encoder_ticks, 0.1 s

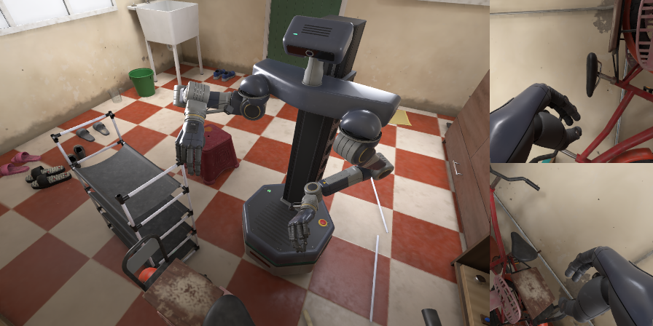R joints 58 93 -58 113 85 -65 18, 480 -121 884, 30 17 -94, 72 60 34, 34, tips 15 23 124, 24 72 125, 6 72 125, -10 40 66, -22 39 60. L joints -20 -46 -13 119 -111 -49 61, 340 217 603, 64 64 -43, -76 40 -52, 7, tips 15 -36 125, 23 -58 126, 6 -58 125, -10 -40 66, -22 -39 59. Torso joints 281. Base. Camera 805 332 1392, -58 -47 -67, -64 77 1
2713,3102,1388,3332,3015,1312,2256,34,15,23,124,24,72,125,6,72,125,-10,40,66,-22,39,60,1816,1529,1902,3406,789,1493,2743,7,15,-36,125,23,-58,126,6,-58,125,-10,-40,66,-22,-39,59,281,0,0,2048

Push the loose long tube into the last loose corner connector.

2714,3103,1388,3333,3015,1312,2257,34,15,22,124,24,72,125,6,72,125,-10,40,66,-21,40,60,1816,1529,1902,3406,790,1493,2742,7,15,-35,125,23,-58,126,6,-58,126,-10,-40,66,-21,-39,60,281,-32,19,2128
